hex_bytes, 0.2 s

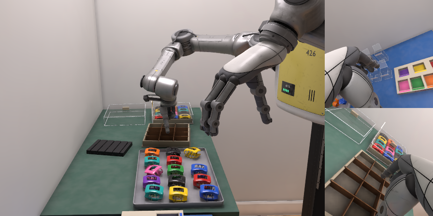R 7 484 1333, 2 100 7, 5 -7 100, 72, tips 9 -10 133, 16 111 135, 7 47 81, -11 43 71. L 133 200 566, 0 100 0, 94 0 35, 104, tips 9 10 133, 25 -112 135, 7 -113 135, -11 -113 131. Base. Camera 566, -1 29 96, 100 2 0

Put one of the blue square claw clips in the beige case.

7B770F7F08008008006AC81A8528028007A4804800800800800800800800800800800800800000800800800800800800800800800800800800800800800
